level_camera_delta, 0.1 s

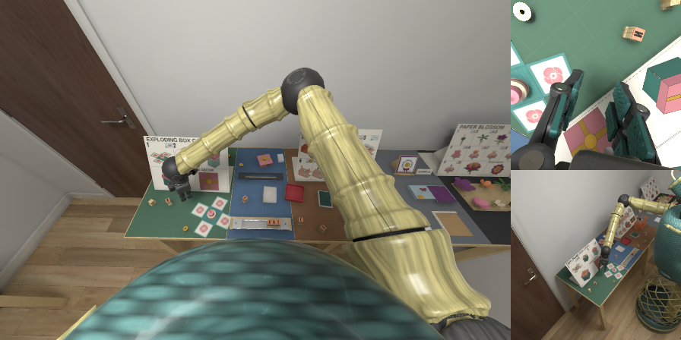R -335 694 417, -21 97 14, -54 -24 81, 40. Base. Camera 820, 0 78 62, 100 0 0

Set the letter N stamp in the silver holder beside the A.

R442515505489494504500
